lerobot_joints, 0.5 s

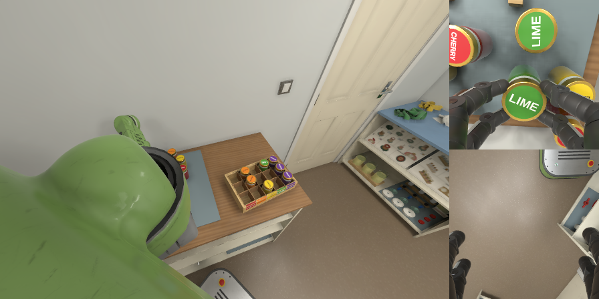R joints 30 -36 91 64 105 165 -15, 379 -368 1066, 0 0 -100, 0 100 0, 126, tips 18 -74 147, 18 74 147, -18 74 147, -18 -74 147. L joints 75 24 41 36 136 126 33, 222 724 985, 0 0 -100, -89 46 0, 32, tips 19 24 146, 18 -24 146, -18 -23 146, -18 23 146. Torso joints 822. Base. Head 42 47. Camera 91 57 1668, 51 45 -73, 67 -74 0
{"right_j1.pos": 30.2, "right_j2.pos": -36.1, "right_j3.pos": 90.8, "right_j4.pos": 63.5, "right_j5.pos": 105.0, "right_j6.pos": 164.8, "right_j7.pos": -15.2, "right_grip.pos": 100, "right_thumb_x.pos": 18.4, "right_thumb_y.pos": -73.8, "right_thumb_z.pos": 146.7, "right_index_x.pos": 18.4, "right_index_y.pos": 73.6, "right_index_z.pos": 146.7, "right_middle_x.pos": -18.4, "right_middle_y.pos": 73.6, "right_middle_z.pos": 146.7, "right_ring_x.pos": -18.4, "right_ring_y.pos": -73.6, "right_ring_z.pos": 146.7, "left_j1.pos": 75.1, "left_j2.pos": 23.9, "left_j3.pos": 40.9, "left_j4.pos": 36.3, "left_j5.pos": 136.0, "left_j6.pos": 125.8, "left_j7.pos": 33.2, "left_grip.pos": 26, "left_thumb_x.pos": 18.8, "left_thumb_y.pos": 24.0, "left_thumb_z.pos": 146.4, "left_index_x.pos": 18.4, "left_index_y.pos": -24.3, "left_index_z.pos": 146.3, "left_middle_x.pos": -18.4, "left_middle_y.pos": -22.7, "left_middle_z.pos": 146.3, "left_ring_x.pos": -18.4, "left_ring_y.pos": 23.0, "left_ring_z.pos": 146.0, "t1.pos": 822.1, "forward.pos": 0.0, "left.pos": 0.0, "turn_left.pos": 0.0, "pan.pos": 42.0, "tilt.pos": 47.1}

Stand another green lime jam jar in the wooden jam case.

{"right_j1.pos": 30.2, "right_j2.pos": -36.0, "right_j3.pos": 90.6, "right_j4.pos": 63.5, "right_j5.pos": 105.0, "right_j6.pos": 164.8, "right_j7.pos": -15.2, "right_grip.pos": 100, "right_thumb_x.pos": 18.5, "right_thumb_y.pos": -73.8, "right_thumb_z.pos": 146.7, "right_index_x.pos": 18.4, "right_index_y.pos": 73.6, "right_index_z.pos": 146.7, "right_middle_x.pos": -18.4, "right_middle_y.pos": 73.6, "right_middle_z.pos": 146.7, "right_ring_x.pos": -18.4, "right_ring_y.pos": -73.6, "right_ring_z.pos": 146.7, "left_j1.pos": 69.9, "left_j2.pos": 14.6, "left_j3.pos": 61.8, "left_j4.pos": 35.8, "left_j5.pos": 121.5, "left_j6.pos": 146.2, "left_j7.pos": 24.4, "left_grip.pos": 14, "left_thumb_x.pos": 18.7, "left_thumb_y.pos": 7.0, "left_thumb_z.pos": 140.4, "left_index_x.pos": 18.4, "left_index_y.pos": 0.2, "left_index_z.pos": 137.3, "left_middle_x.pos": -18.4, "left_middle_y.pos": -0.2, "left_middle_z.pos": 137.3, "left_ring_x.pos": -18.4, "left_ring_y.pos": 0.4, "left_ring_z.pos": 137.5, "t1.pos": 822.2, "forward.pos": -0.1, "left.pos": 0.1, "turn_left.pos": 0.0, "pan.pos": 41.8, "tilt.pos": 47.1}
